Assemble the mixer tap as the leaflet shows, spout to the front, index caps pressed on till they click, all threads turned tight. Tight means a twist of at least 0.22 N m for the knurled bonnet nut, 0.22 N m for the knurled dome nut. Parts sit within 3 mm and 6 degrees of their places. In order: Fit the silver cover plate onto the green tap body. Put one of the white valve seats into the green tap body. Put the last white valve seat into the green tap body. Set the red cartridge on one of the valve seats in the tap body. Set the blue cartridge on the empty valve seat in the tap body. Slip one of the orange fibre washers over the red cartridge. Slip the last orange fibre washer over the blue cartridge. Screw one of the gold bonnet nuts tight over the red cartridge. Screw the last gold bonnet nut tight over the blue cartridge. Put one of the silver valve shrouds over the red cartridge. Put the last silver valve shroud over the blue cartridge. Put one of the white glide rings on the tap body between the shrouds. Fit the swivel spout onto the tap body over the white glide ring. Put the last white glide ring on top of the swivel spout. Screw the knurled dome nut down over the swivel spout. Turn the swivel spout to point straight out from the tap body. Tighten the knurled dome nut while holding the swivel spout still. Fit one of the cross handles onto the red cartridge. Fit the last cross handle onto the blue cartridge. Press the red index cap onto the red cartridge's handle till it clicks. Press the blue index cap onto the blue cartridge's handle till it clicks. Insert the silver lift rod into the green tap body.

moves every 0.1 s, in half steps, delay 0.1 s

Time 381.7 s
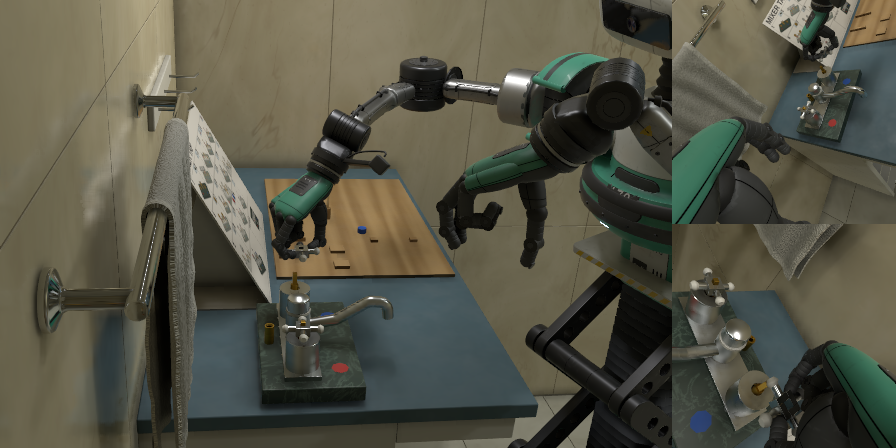C524 R491636528500600500423500436014t517526607i518565608m507545563r490542556l478542551e548584622 L548589442500600500582500443069t515496625i524411626m506411626r490460566l479461560e632590416

R497498495t499503498r500501499
hold
hold
R500506491501498502500
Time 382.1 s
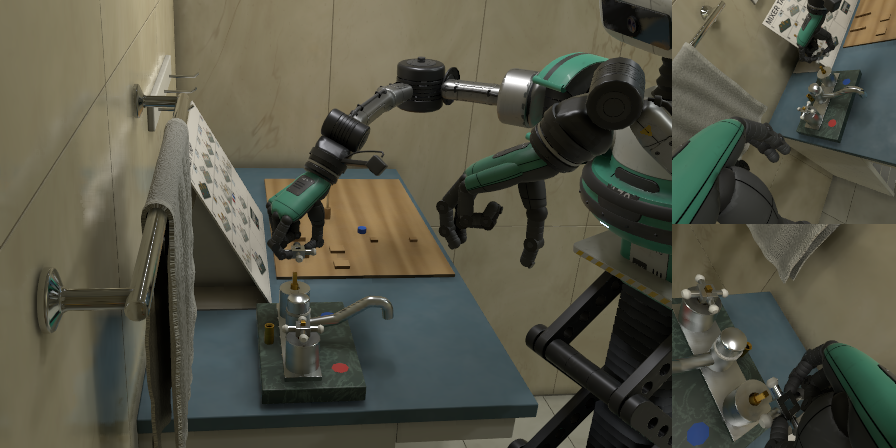C524 R490636527500600500422500438013t517526607i518565608m507545563r490543556l478542551e546584619 L548589443500600500582500443069t515496625i524411626m506411626r490460566l479461560e632590416

R498514481
R496518478503496501500
R495516480
R498516487
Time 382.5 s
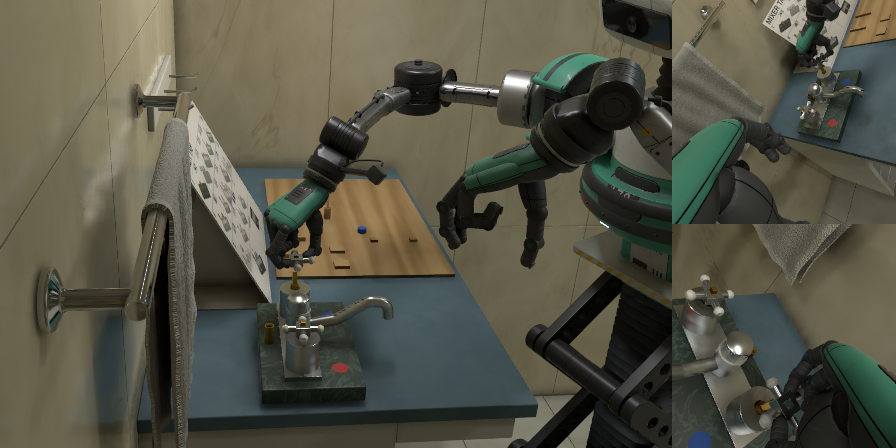C524 R489639523500600501423500436013t517526607i518565608m507545563r490543556l478542551e545585616 L548589443500600500582500443069t515496625i524411626m506411626r490460566l479461560e632590416

R500516496
R502518499
R500520500e499500498
R500522500
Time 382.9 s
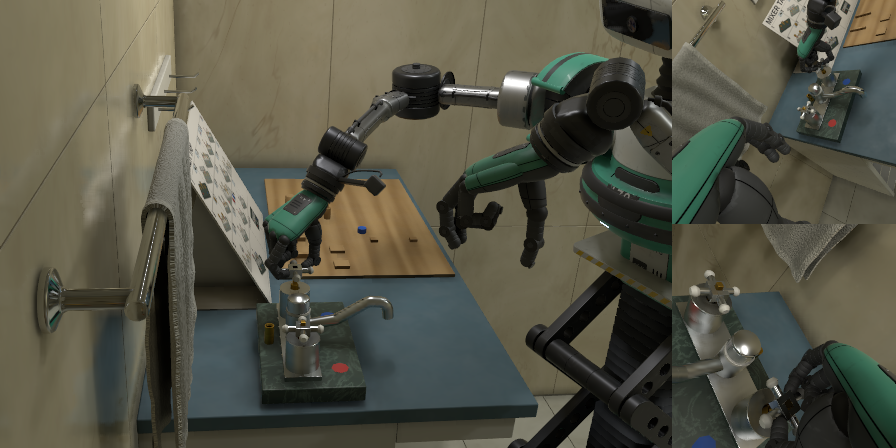C524 R489643522500600501423500436013t517526607i518565608m507545563r490543556l478542551e544586614 L548589443500600500582500443069t515496625i524411626m506411626r490460566l479461560e632590416

R501520502
hold
R501504502
hold
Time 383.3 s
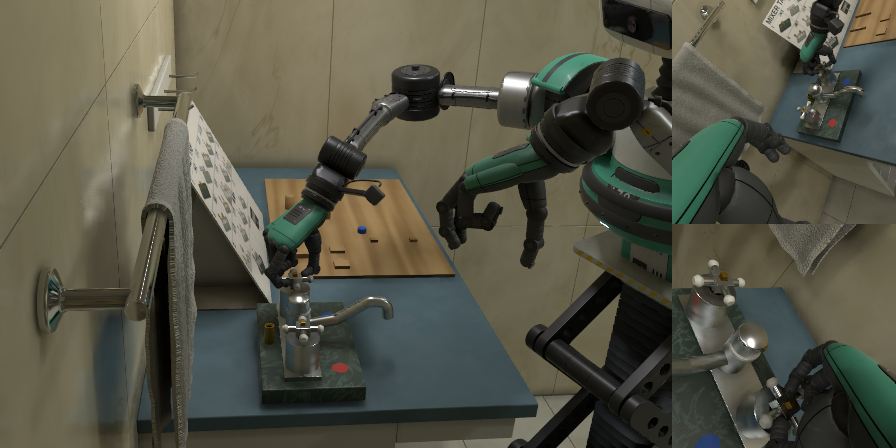C524 R489646522500600501423500436013t517526607i518565608m507545563r490543556l478542551e544587614 L548589443500600500582500443069t515496625i524411626m506411626r490460566l479461560e632590416

hold
Rt499502499i501494498
Rt500501499i501498499
Rt500499500i500501500
Rt500498500
Rt500498500i500502500
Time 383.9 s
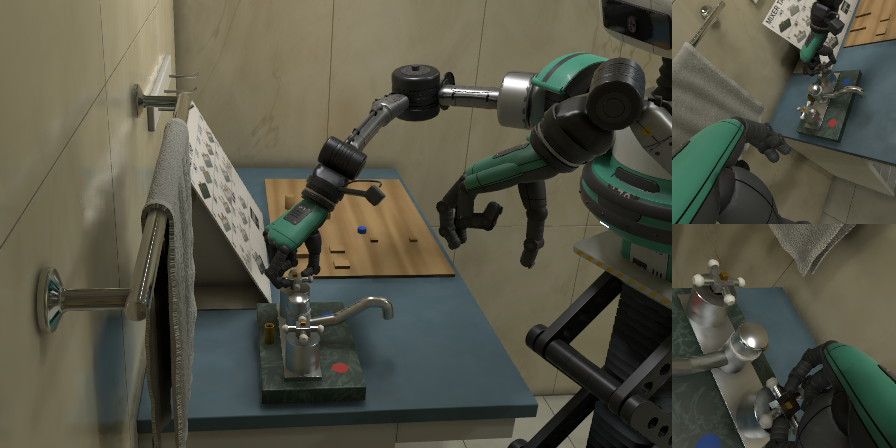C524 R489646522500600501423500436014t516526607i518565608m507545563r490543556l478542551e544587614 L548589443500600500582500443069t515496625i524411626m506411626r490460566l479461560e632590416

Rt500497500i500502500
Rt500495500i499507500m500500502r500499501l500499501
Rt500497499i499505499m500499506r500499502l500500503
Rt500500499r500498506l500499504
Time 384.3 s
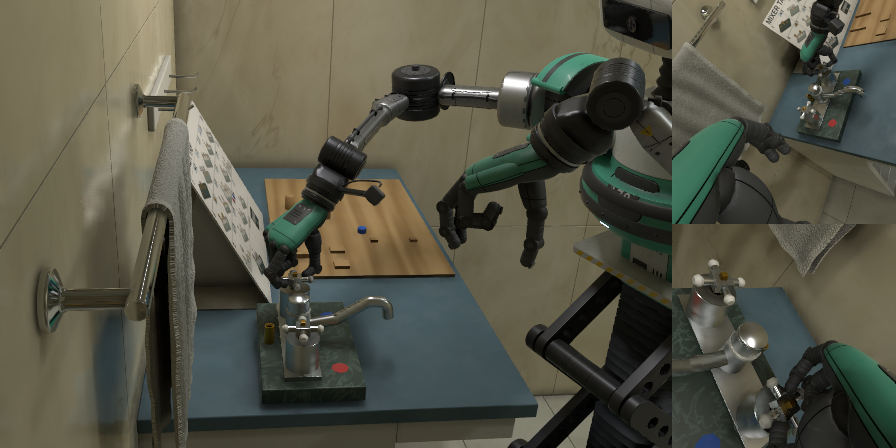C524 R489646522499600501423500436020t516522607i517569608m507545563r490543556l478542551e544587614 L548589443500600500582500443069t515496625i524411626m506411626r490460566l479461560e632590416

Rm500500506r500499504l501497504
R500496500m500500506r500499507l501498504
R500482500r500499505l501499504
R501466506t500503500i500498500r500499504
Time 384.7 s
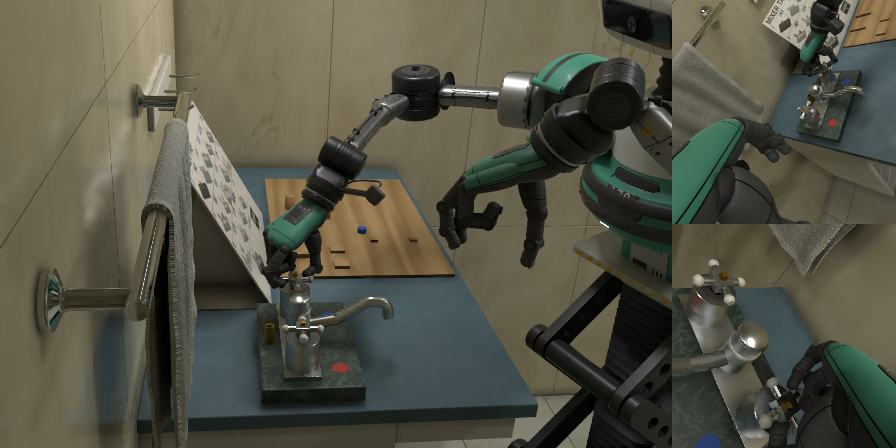C524 R489646522500600501423500436021t516521606i517572607m507544571r490541562l479539556e544587614 L548589443500600500582500443069t515496625i524411626m506411626r490460566l479461560e632590416

R502456532500504500500t500502500
R501458562500510500500l500500501
R501474590500516500500t500501500i500499500
R504490605500518500500t500503499i500497499m500500498r500501498l500500499
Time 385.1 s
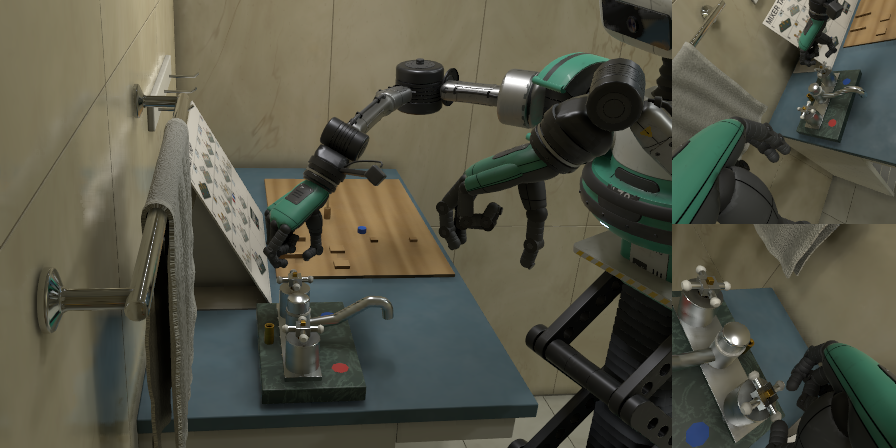C524 R489638528499600501421500439018t517523606i517570607m507544574r490540566l479539559e547585620 L548589442500600500582500443069t515496625i524411626m506411626r490460566l479461560e632590416

R504498609500518500500t500499500i500499500m500500501r499500500l501500500
R503498607499518498500t501500500i500500501r500500501
R504500609501518497500r500500501l500500501
R504500609502518499500
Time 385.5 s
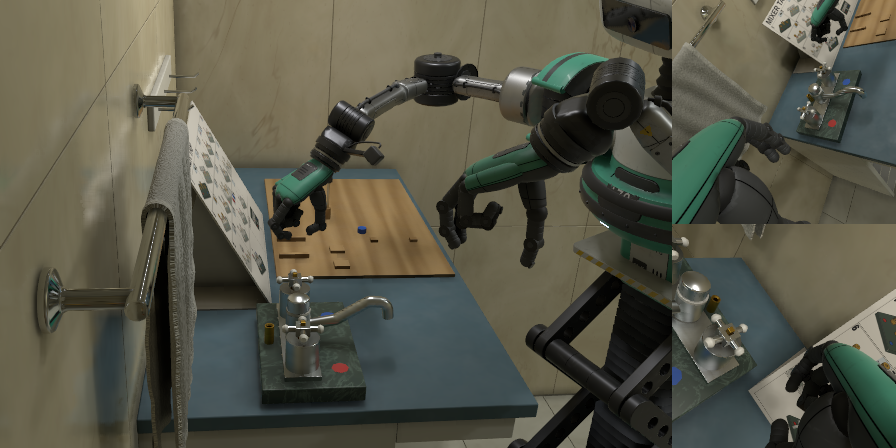C524 R490637551499600501414500450017t517524606i517569607m507544574r490540566l479539559e558584635 L548589443500600500582500443069t515496625i524411626m506411626r490460566l479461560e632590416

R504500609500518500500
R504500609500518500500
R504500609501518497500
R501498608501518497500
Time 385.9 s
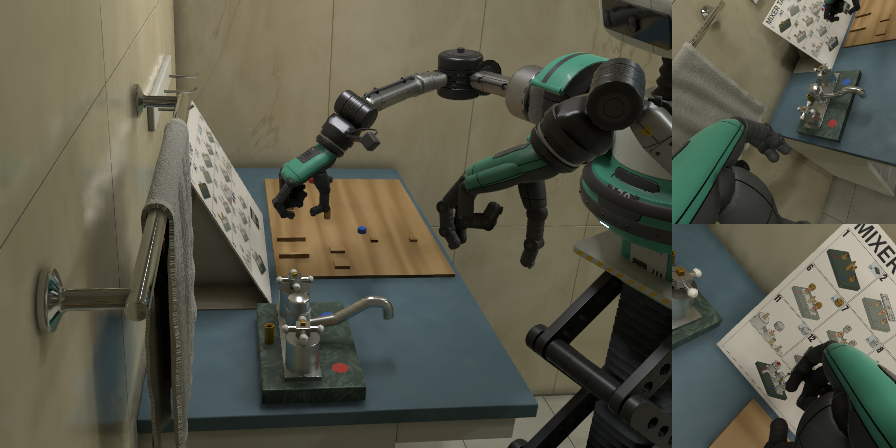C524 R490637574499600501408500462017t517525606i517569608m506544575r490540566l479539560e572583646 L548589443500600500582500443069t515496625i524411626m506411626r490460566l479461560e632590416

R501498608500518500500e559500531
R502500610500518500500e559500525
R504500609500520500500e554502520
R504500609500520500500e550498516
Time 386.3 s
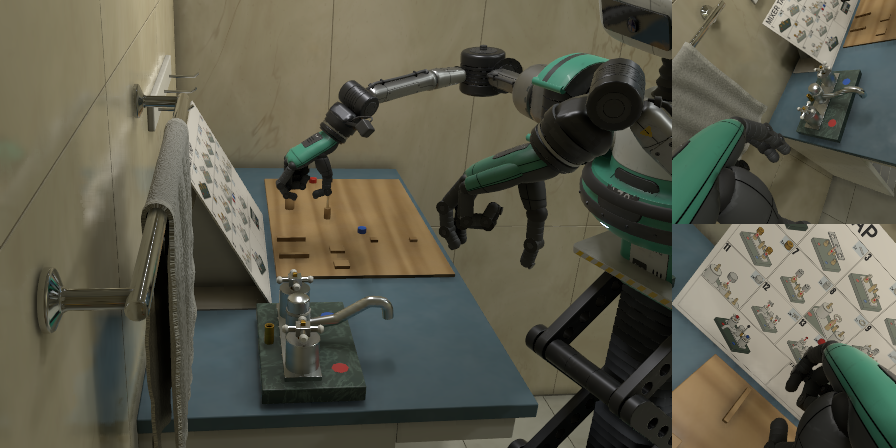C524 R491637597500600500403500474017t517525606i517569608m506544575r490540566l479539560e584582652 L548589443500600500582500443069t515496625i524411626m506411626r490460566l479461560e632591416

R504500609500518500500e546500513
R502500610502518499500e543500510
R502498610500518500500e537500509
R502500610500518500500e529500506
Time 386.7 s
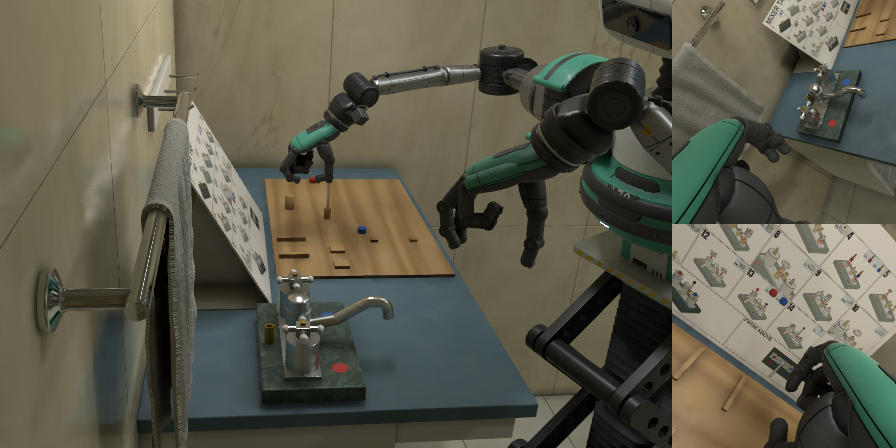C524 R492637620500600500401500487017t517525606i517569608m506544575r490540566l479539560e594582655 L548589443500600500582500443069t515496625i524411626m506411626r490460566l479461560e632591416

R502496610501518502500e527498505
R504502609502518499500e521502503
R504500609500520500500
R504500609500520500500
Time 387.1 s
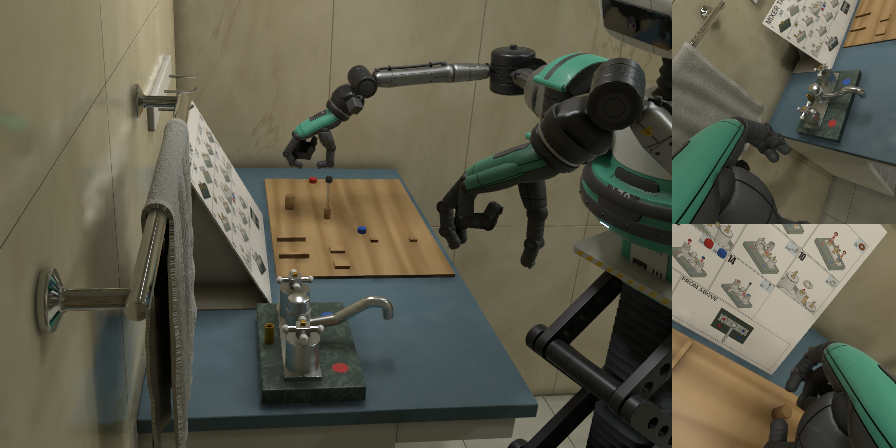C524 R492637643500600500400500500017t517525606i517569608m506544575r490540566l479539560e600582656 L548589443500600500582500443069t515496625i524411626m506411626r490460566l479461560e632591416

R502498610502518499500
R501498608503518501500
R501500608501518502500
R504500609500518500500e486510498
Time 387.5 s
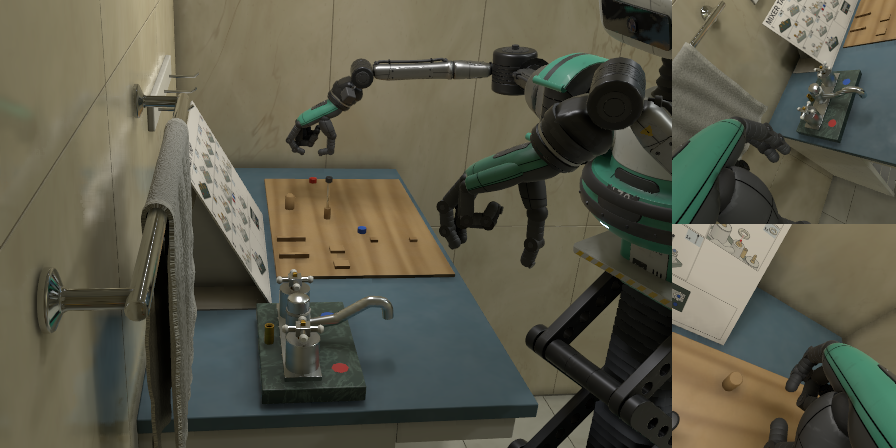C524 R493637666500600500401500514017t517525606i517569608m506544575r490540566l479539560e601582656 L548589443500600500582500443069t515496625i524411626m506411626r490460566l479461560e632590416

R504504609500520500500
R502512606503520501500
R501534590503516501500
R501556571502512499500
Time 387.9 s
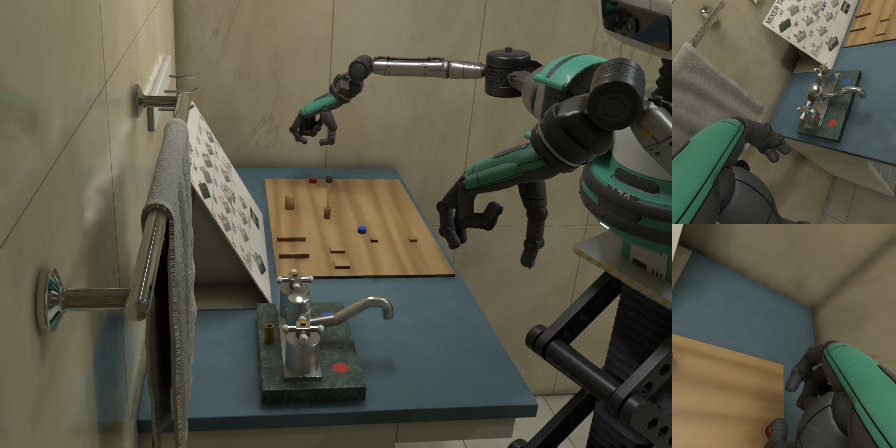C524 R494638688500600500404500528017t517525606i517569608m506544575r490540566l479539560e597583655 L548589443500600500582500443069t515496625i524411626m506411626r490460566l479461560e632591416

R501574544500508500500
R501580521
R502566508
R501544502503500501500
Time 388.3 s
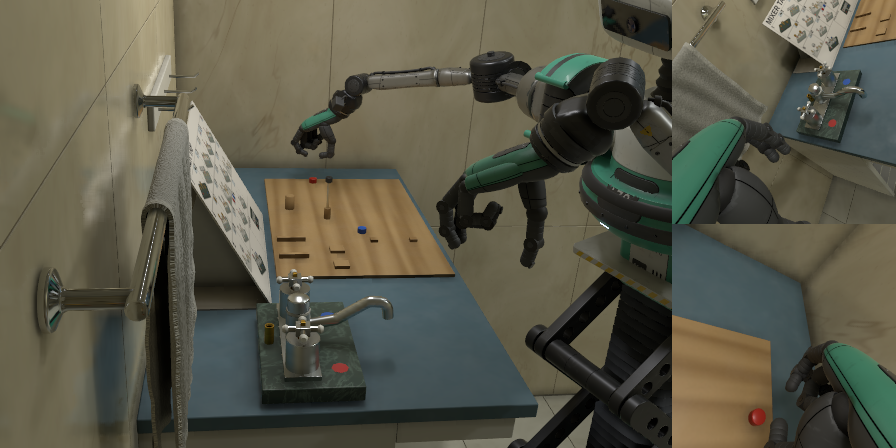C524 R494652699500600499406501533017t517525606i517569608m506544575r490540566l479539560e589586653 L548589443500600500582500443069t515496625i524411626m506411626r490460566l479461560e632591416

R500522500
hold
hold
hold
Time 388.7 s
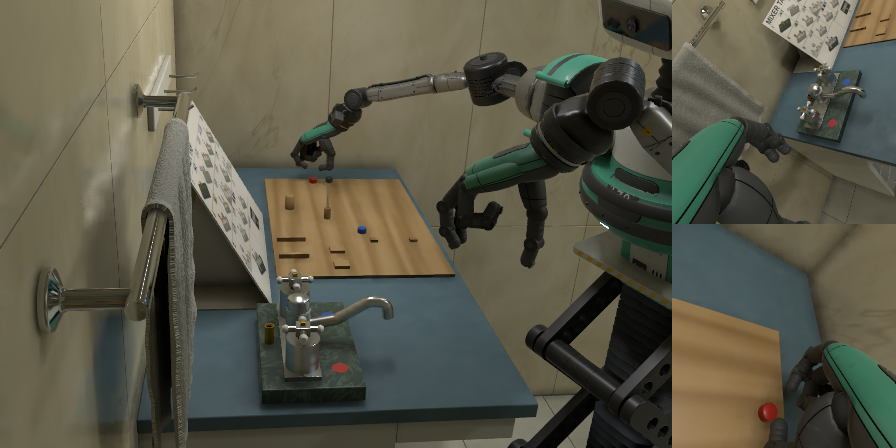C524 R494658699500600500406500533017t517525606i517569608m506544575r490540566l479539560e587586653 L548589443500600500582500443069t515496625i524411626m506411626r490460566l479461560e632591416

R502510499
R502522499
R499528498
R499526498
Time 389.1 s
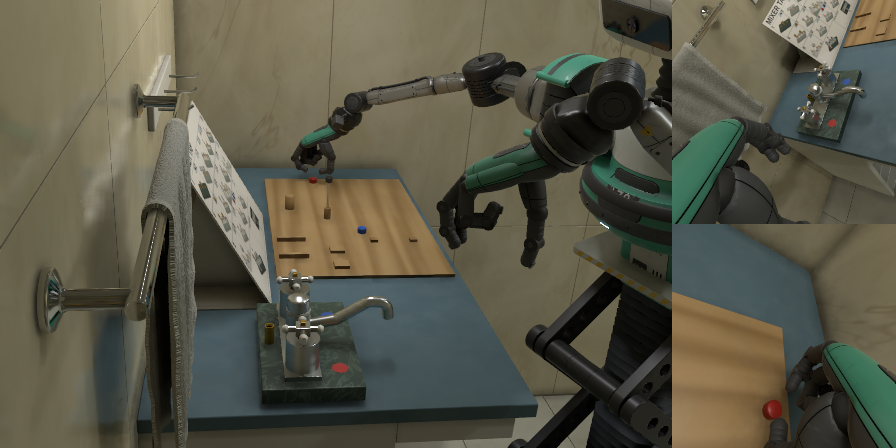C524 R494661699500600500406500533017t517525606i517569608m506544575r490540566l479539560e587587653 L548589443500600500582500443069t515496625i524411626m506411626r490460566l479461560e632591416

R500524500
R503520501
R500512500
R500504500
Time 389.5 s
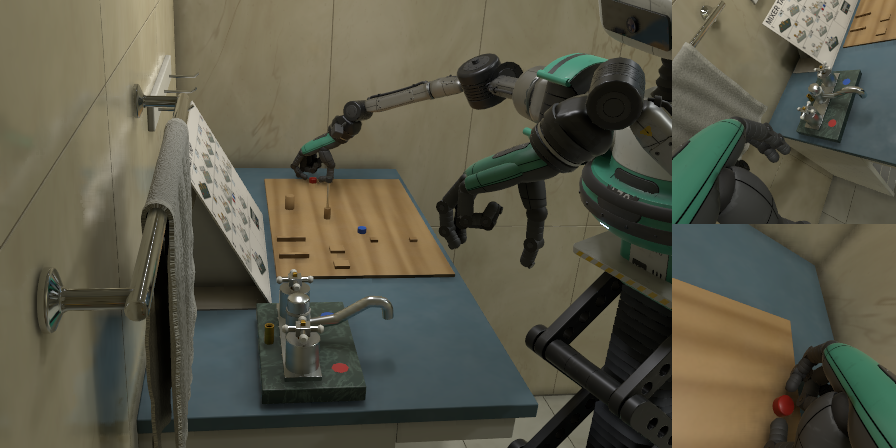C524 R494666699500600500406500533017t517525606i517569608m506544575r490540566l479539560e585588652 L548589443500600500582500443069t515496625i524411626m506411626r490460566l479461560e632591416

R500500500
Rt500503500i500497500
Rt500505500i501495500
Ri501495500
Ri501495500
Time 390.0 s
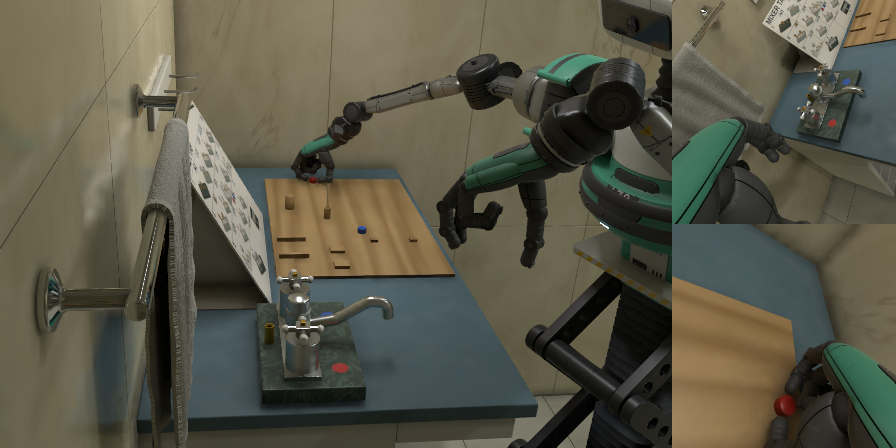C524 R494667699500600500406500533013t517527606i517567608m507544575r490540566l479539560e584588652 L548589443500600500582500443069t515496625i524411626m506411626r490460566l479461560e632591416

Ri500495500
Rt500502500i500495500
Rt500499500i500499499
Rt500503498i501496497m500500498r500500499l500500499
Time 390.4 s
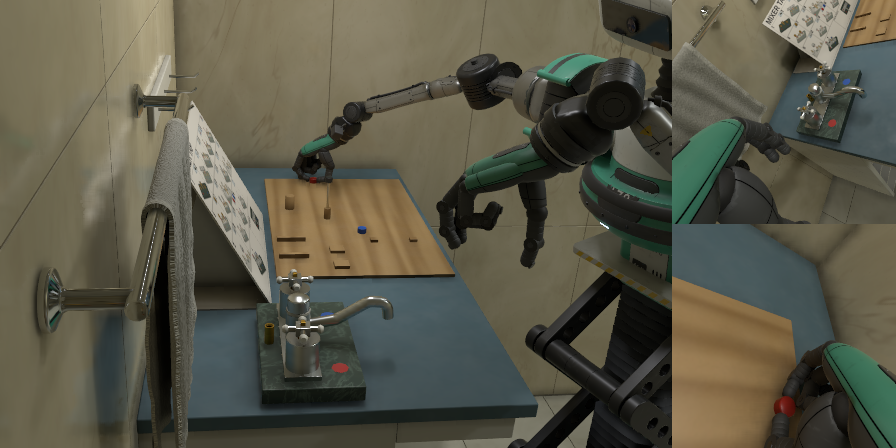C524 R494667699500600500406500533008t517530606i518561608m507544575r490540566l479539560e584588652 L548589443500600500582500443069t515496625i524411626m506411626r490460566l479461560e632591416

Rt501507497i502493496m500500497r500500497l501500497
Rt501510496i502491496m500500497
Ri502490495m500500497r500500497l501501497
Rt501507497i501491496m500500497r500500497l501500497
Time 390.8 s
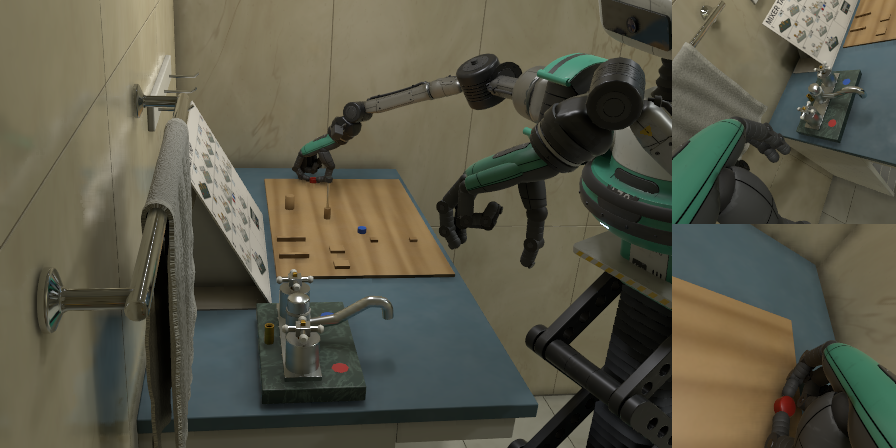C524 R494667699500600500406500533006t518531606i519561608m507544572r490540564l479539557e584588652 L548589443500600500582500443069t515496625i524411626m506411626r490460566l479461560e632591416

Rt500504498i500494498m500500497r500500497l501500498
Rm500500497r500500497l500500498
Rm500500497r500500497l500500498
R500498500m500500497l500500498
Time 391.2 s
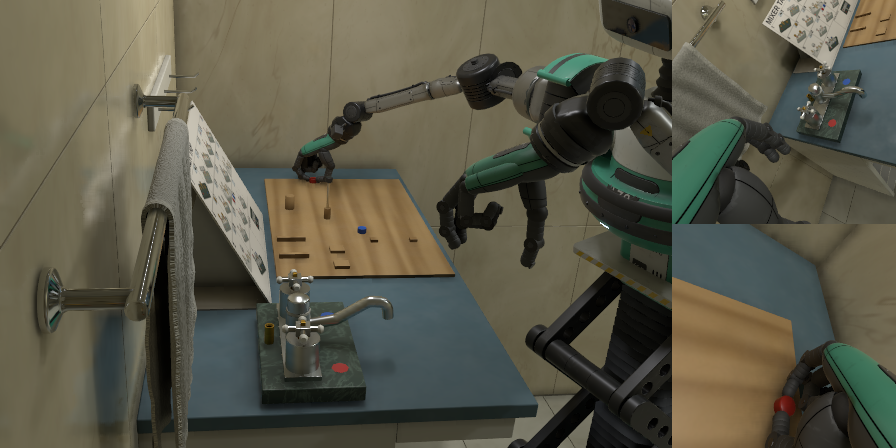C524 R494666699500600500406500533006t518531606i518561608m507544568r490540560l479539554e584588652 L548589443500600500582500443069t515496625i524411626m506411626r490460566l479461560e632591416

R500488500
R500472500m500500497r500501498l500501499
R500446500
R502426499
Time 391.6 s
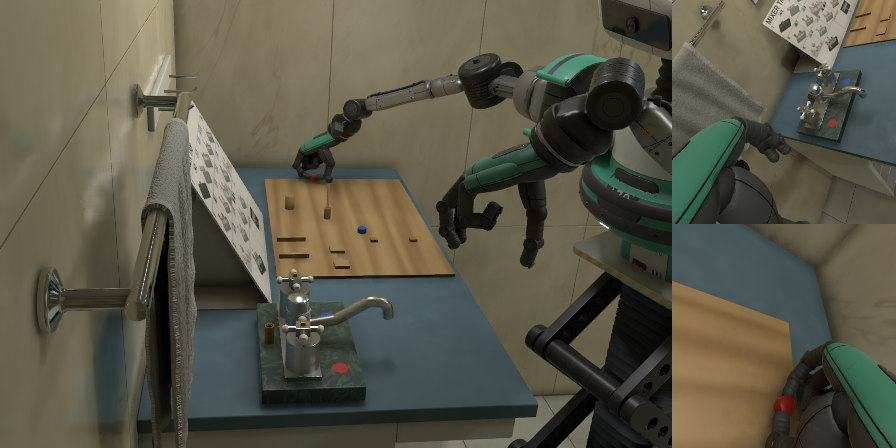C524 R494664699500600500406500533006t518531606i518561608m507544565r491540558l479540552e585587652 L548589443500600500582500443069t515496625i524411626m506411626r490460566l479461560e632591416

R500412496i501493497m500501499r499501499l500501499
R498408487t500505497i501492496
R500418462t501506497i502491495r499502499l500501499e534490510
R500434436t501507496i502490495e538494510
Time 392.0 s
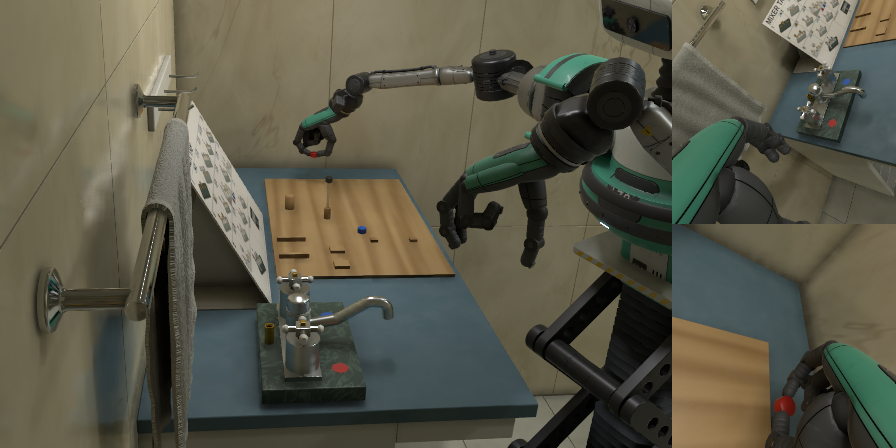C524 R494647698500600501406500533006t518531606i518561608m507545563r490541556l478541551e592584654 L548589443500600500582500443069t515496625i524411626m506411626r490460566l479461560e632591416

R499458410t501509496i502489494
R500482394t501510495i502488493
R503496386
R500500385
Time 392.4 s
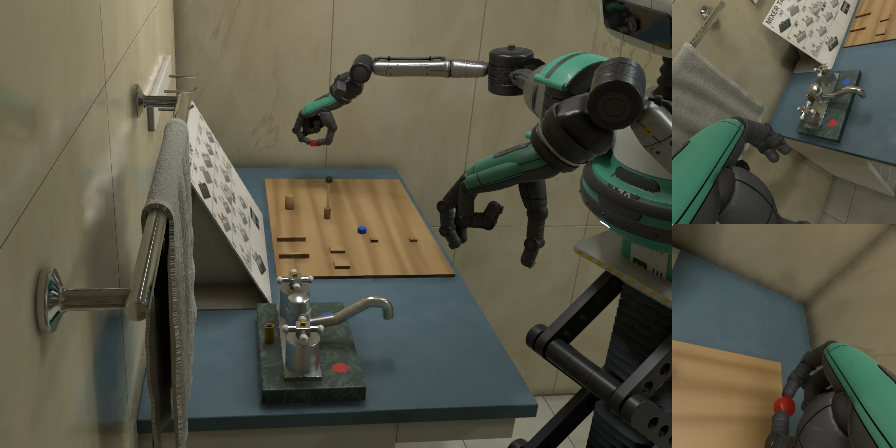C524 R494637681500600501406499533006t518531607i518561608m507545563r490543556l478542551e600582656 L548589443500600500582500443069t515496625i524411626m506411626r490460566l479461560e632590416

R500500385
R500500385e500500500
R500500385e493504499
R500498385e486502498
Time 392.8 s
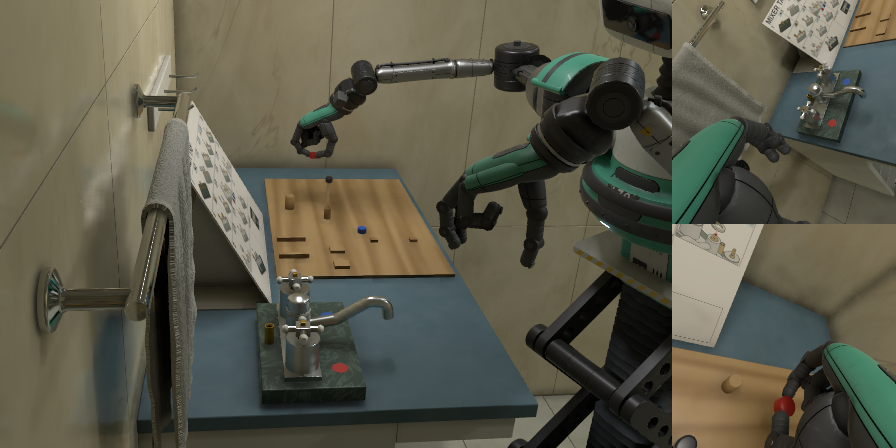C524 R494637657500600501406499533006t518531607i518561608m507545563r490543556l478542551e602580656 L548589443500600500582500443069t515496625i524411626m506411626r490460566l479461560e632590416

R500500385e479500497
R501498386e469502495
R501500386
R501498386
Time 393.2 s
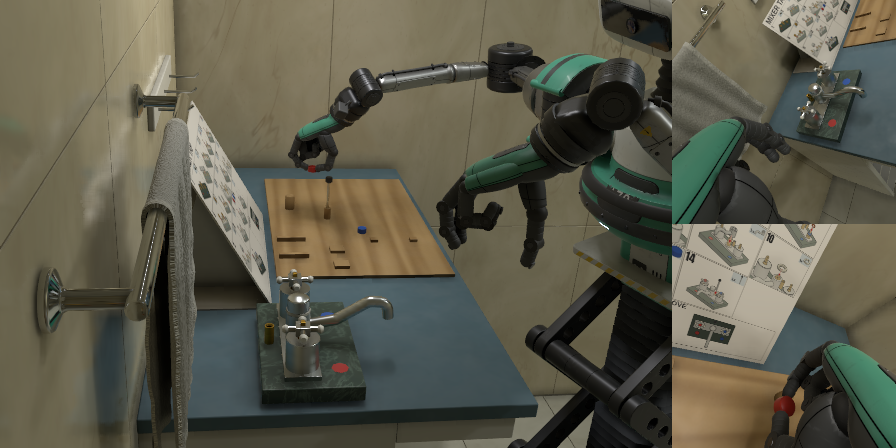C524 R494637633500600501406500533006t518531607i518561608m507545563r490543556l478542551e597581655 L548589443500600500582500443069t515496625i524411626m506411626r490460566l479461560e632591416

R501500386
R499498387
R499498387
R501498386
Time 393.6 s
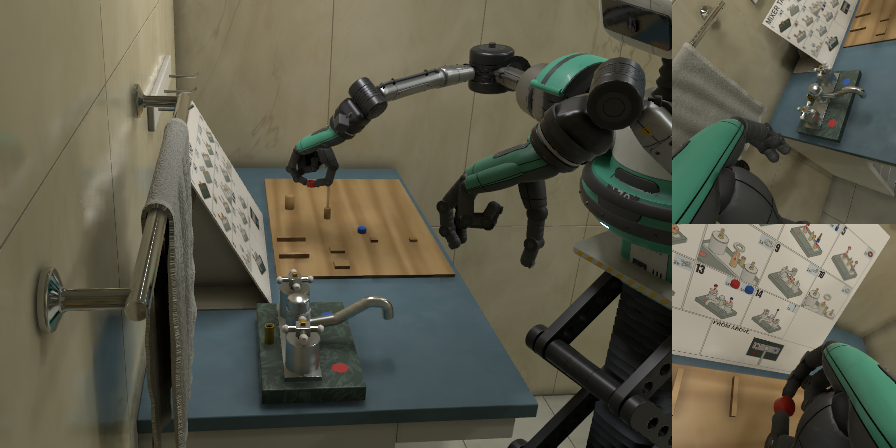C524 R494637609500600500406500533006t518531607i518561608m507545563r490543556l478542551e586581652 L548589443500600500582500443069t515496625i524411626m506411626r490460566l479461560e632591416

R501498386
R501500386
R501500386
R499498387e422504440
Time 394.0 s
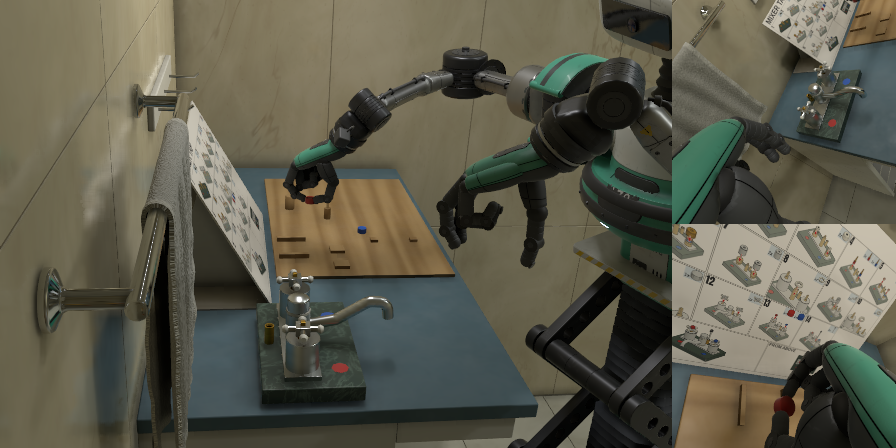C524 R494637585500600500406500533006t518531607i518561608m507545563r490543556l478542551e570583645 L548589443500600500582500443069t515496625i524411626m506411626r490460566l479461560e632590416

R499498387
R499496387
R501500386t499508496i502489495
R501498386t499509495i502488494
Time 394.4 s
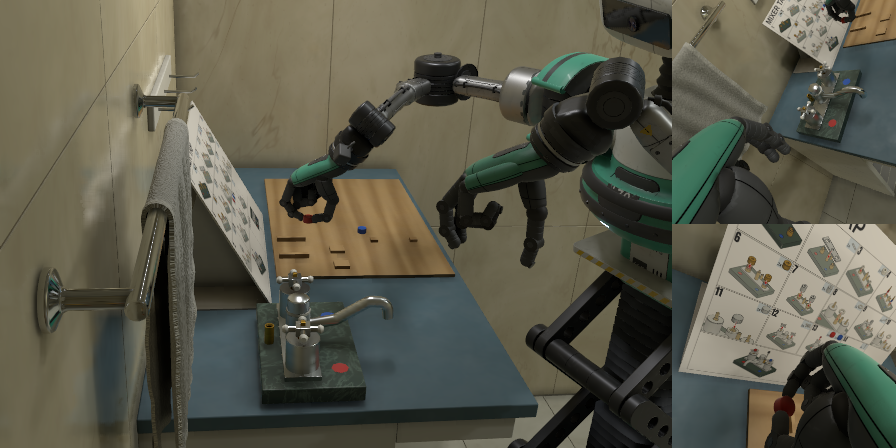C524 R493636561500600500406500533006t518531607i518561608m507545563r490543556l478542551e554584631 L548589443500600500582500443069t515496625i524411626m506411626r490460566l479461560e632590416

R501498386t500508496i502489495e445502409
R501498386499498503500t501509495i502488494e452500401
R499498387i502488493e460502399
R499498387t501510495e468504396
